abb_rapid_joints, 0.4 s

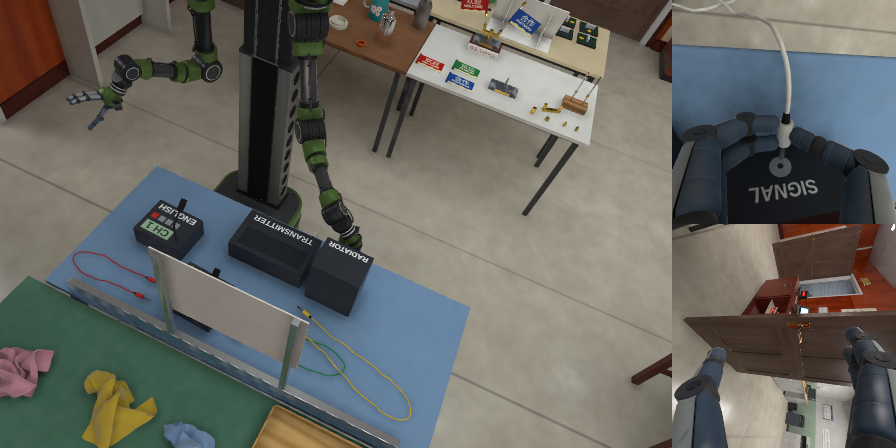R joints 25 -10 125 0 -80 0, 529 -429 288, 88 -41 -26, 23 -11 97, 126, tips 0 -75 146, 12 74 147, -12 74 147. L joints 43 19 61 -43 -44 -111, 470 659 32, 13 17 -98, 4 98 18, 9, tips 0 14 129, 12 -13 130, -12 -12 131. Torso joints 738. Base. Camera 1566 795 1631, -61 -12 -78, -39 91 16
T_ROB_R: MoveAbsJ [25.2,-10.4,125.2,0.2,-79.8,-0.3], vmax, fine, tool0;
T_ROB_R: g_MoveTo 126.1;
T_ROB_R: Set_thumb [0.0,-74.9,145.6];
T_ROB_R: Set_index [11.5,73.7,146.7];
T_ROB_R: Set_middle [-11.5,73.7,146.7];
T_ROB_L: MoveAbsJ [42.8,18.6,61.0,-42.9,-44.4,-111.2], vmax, fine, tool0;
T_ROB_L: g_MoveTo 8.7;
T_ROB_L: Set_thumb [0.0,13.5,128.8];
T_ROB_L: Set_index [11.5,-12.6,129.8];
T_ROB_L: Set_middle [-11.5,-11.8,130.5];
Set_torso [738.0];
Set_base [0.0,0.0,0.0];

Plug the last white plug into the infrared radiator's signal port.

T_ROB_R: Set_thumb [0.0,-74.8,145.6];
T_ROB_R: Set_index [11.5,73.6,146.8];
T_ROB_R: Set_middle [-11.5,73.6,146.8];
T_ROB_L: MoveAbsJ [41.3,21.0,57.5,-44.5,-44.3,-108.2], vmax, fine, tool0;
T_ROB_L: g_MoveTo 0.0;
T_ROB_L: Set_thumb [0.0,7.8,126.0];
T_ROB_L: Set_index [11.5,-5.8,125.9];
T_ROB_L: Set_middle [-11.5,-5.8,126.7];
Set_base [0.2,0.0,0.0];
